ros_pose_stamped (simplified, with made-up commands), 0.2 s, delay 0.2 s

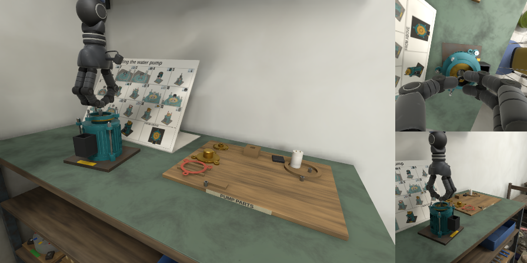R 680 -64 177, -3 0 -100, -100 5 3, 8, tips 0 -17 158, 15 14 160, -15 13 160. Base. Camera 141 -498 303, 93 20 -30, 22 -97 4
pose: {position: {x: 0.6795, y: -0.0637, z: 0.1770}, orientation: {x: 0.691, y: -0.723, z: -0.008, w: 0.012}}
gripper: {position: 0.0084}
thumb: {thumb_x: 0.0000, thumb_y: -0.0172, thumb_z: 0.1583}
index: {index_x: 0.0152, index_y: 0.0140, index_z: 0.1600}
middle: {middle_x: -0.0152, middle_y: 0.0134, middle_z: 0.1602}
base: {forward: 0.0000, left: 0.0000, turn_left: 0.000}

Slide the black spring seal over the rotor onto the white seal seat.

pose: {position: {x: 0.6785, y: -0.0636, z: 0.1726}, orientation: {x: 0.688, y: -0.722, z: -0.036, w: 0.065}}
gripper: {position: 0.0000}
thumb: {thumb_x: 0.0000, thumb_y: -0.0150, thumb_z: 0.1571}
index: {index_x: 0.0152, index_y: 0.0112, index_z: 0.1588}
middle: {middle_x: -0.0152, middle_y: 0.0094, middle_z: 0.1582}
base: {forward: 0.0000, left: -0.0001, turn_left: 0.000}
